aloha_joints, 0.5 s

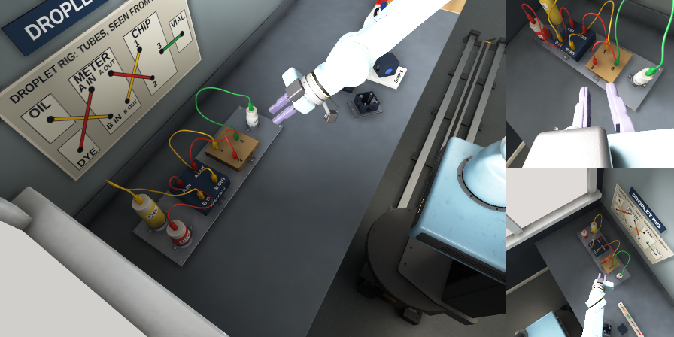R joints 21 30 50 118 3 -5 -32, 571 225 1024, 54 54 -65, 71 -70 2, 22. Torso joints 495. Camera 351 620 1545, 32 -41 -85, -84 -54 -6
[0.369, 0.517, 0.868, 2.058, 0.053, -0.080, -0.551, 0.31, 0.495]

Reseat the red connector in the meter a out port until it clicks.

[0.006, 0.622, 0.605, 1.696, 0.022, 0.067, -0.583, 0.31, 0.495]
